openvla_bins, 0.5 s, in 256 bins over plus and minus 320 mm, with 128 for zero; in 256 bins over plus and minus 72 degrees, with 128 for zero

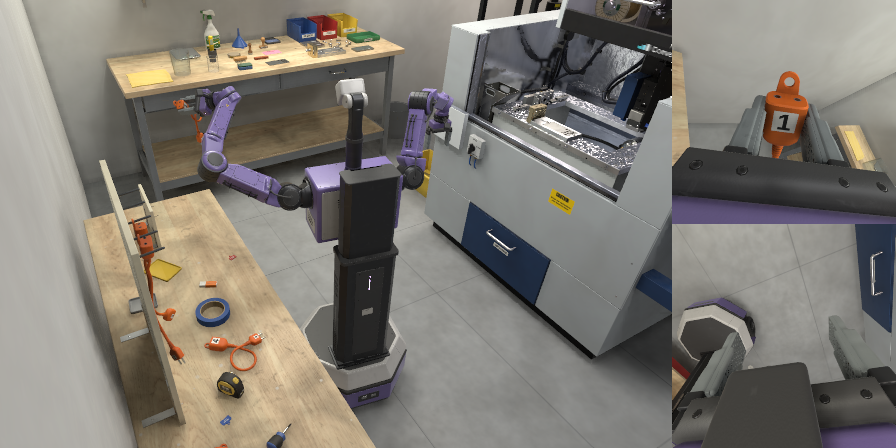R 482 -380 2361, -2 81 59, 95 -18 27, 94. L -615 -472 1992, -95 9 30, 1 -95 31, 39. Base. Camera 1240, 2 -81 -59

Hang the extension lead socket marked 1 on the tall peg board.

128 128 128 128 128 128 255 131 115 122 97 120 147 80 128 128 128
